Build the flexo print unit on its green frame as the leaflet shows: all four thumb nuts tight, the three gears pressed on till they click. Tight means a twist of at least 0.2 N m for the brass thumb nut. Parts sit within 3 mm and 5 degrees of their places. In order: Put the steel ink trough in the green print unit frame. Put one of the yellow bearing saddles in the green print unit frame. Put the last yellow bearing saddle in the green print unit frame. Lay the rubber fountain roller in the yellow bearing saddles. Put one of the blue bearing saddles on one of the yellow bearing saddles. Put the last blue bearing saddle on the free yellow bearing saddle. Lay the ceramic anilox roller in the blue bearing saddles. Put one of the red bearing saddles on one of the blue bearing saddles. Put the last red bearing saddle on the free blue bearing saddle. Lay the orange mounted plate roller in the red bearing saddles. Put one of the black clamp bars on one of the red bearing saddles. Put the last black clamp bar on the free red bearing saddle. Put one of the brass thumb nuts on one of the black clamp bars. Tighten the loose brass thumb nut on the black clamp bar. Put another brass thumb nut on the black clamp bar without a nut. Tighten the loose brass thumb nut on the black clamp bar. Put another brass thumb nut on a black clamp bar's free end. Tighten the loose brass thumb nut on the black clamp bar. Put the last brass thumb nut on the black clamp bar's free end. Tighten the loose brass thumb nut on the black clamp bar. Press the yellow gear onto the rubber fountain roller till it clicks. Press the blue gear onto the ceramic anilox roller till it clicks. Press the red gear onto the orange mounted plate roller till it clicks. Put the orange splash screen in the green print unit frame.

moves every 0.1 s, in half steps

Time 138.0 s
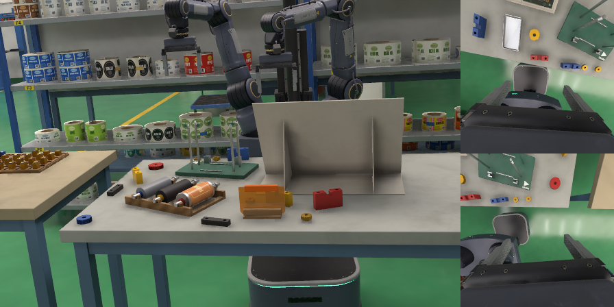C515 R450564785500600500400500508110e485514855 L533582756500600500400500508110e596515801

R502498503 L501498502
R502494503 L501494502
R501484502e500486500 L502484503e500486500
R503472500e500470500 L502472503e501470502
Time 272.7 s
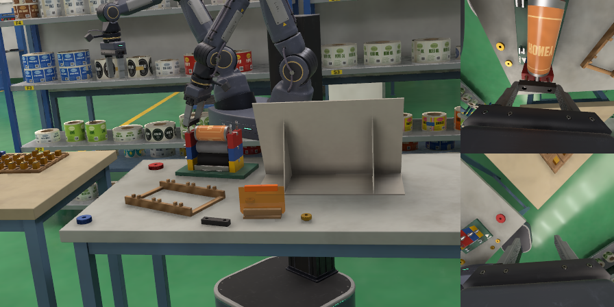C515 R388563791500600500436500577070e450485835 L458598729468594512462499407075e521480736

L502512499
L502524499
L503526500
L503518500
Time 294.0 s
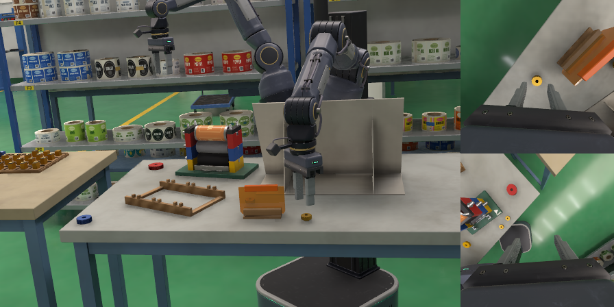C515 R431563795500600500438500578070e494485838 L536628602499600500458500591042e564532665

L502522503499498498496
L505546504
L505550504e488534494
L503538500
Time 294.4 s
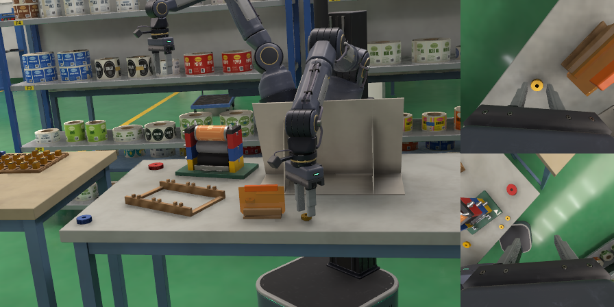C515 R431563795500600500438500578070e494485838 L537637602500600500457500590038e563537664

L501518502
L501504502
hold
L501498502500500500462
hold
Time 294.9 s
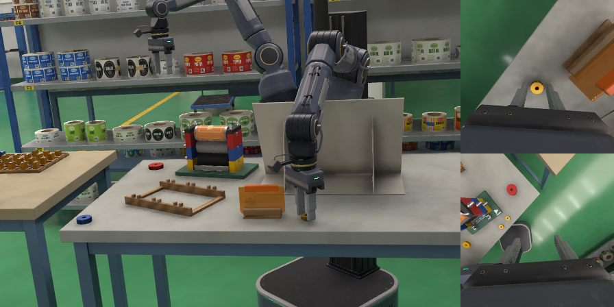C515 R431563795500600500438500578070e494485838 L537639602500600500457500590038e563538664

hold
hold
hold
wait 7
L499468508
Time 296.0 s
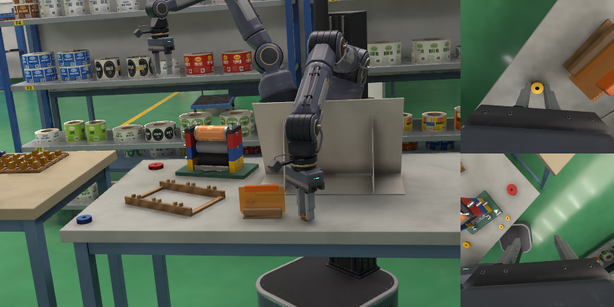C515 R431563795500600500438500578070e494485838 L537639602500600500457500590026e563538664

L494436519500498500500
L485410540500492500500
L478402562500488500500
L475394575500488500500
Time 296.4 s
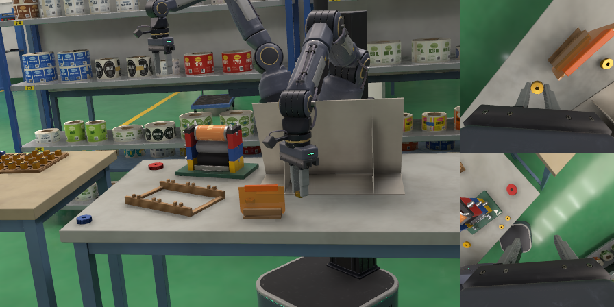C515 R431563795500600500438500578070e494485838 L534622610500600499453501588026e563522670

L474392577502486499500
L474392577502486499500
L473390579502486499500
L474392580502486499500
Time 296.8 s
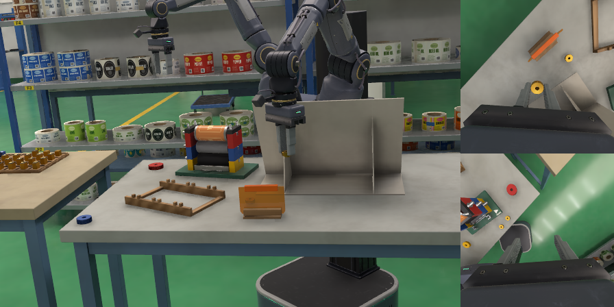C515 R431563795500600500438500578070e494485838 L527599626500600499444500583026e565502684

L474394577502486499500
L473392576500486500500
L473394579500486500500
L468402589502484499500
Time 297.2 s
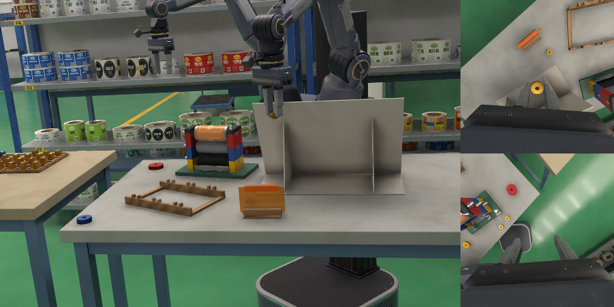C515 R431563795500600500438500578070e494485838 L521576643500600499436500577026e570489698

L467420598502482499500
L460444610502480499500
L457470619500478500500
L459504618500478500500e494482543
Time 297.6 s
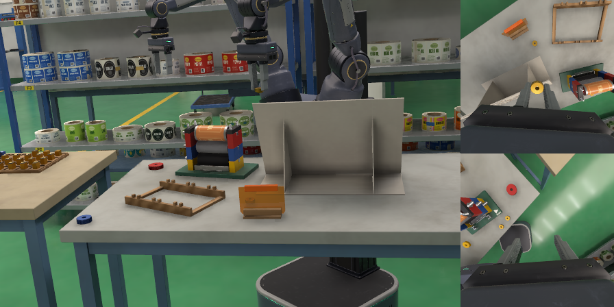C515 R431563795500600500438500578070e494485838 L513564665500600499425501566026e574483709

L457530619500478500500e482488540
L460554615501480502500e470496534
L464566607501480502500
L463570606501480502500
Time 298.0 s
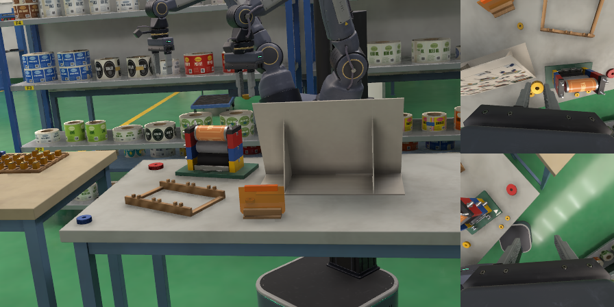C515 R431563795500600500438500578070e494485838 L504574690500600499416500554026e569481717

L464570604500480500500
L469562594500484500500
L472556584501486502500
L478542562501488502500
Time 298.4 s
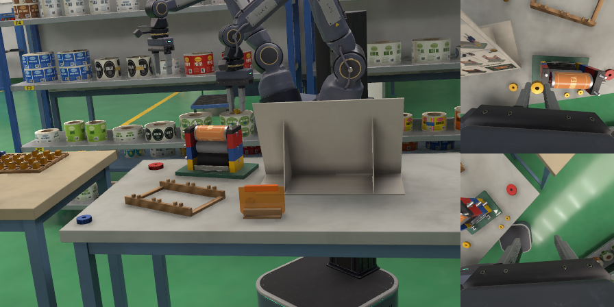C515 R431563795500600500438500578070e494485838 L496589711501600499409501542026e558483725

L486528542501492502500
L494512522501496502500
hold
hold
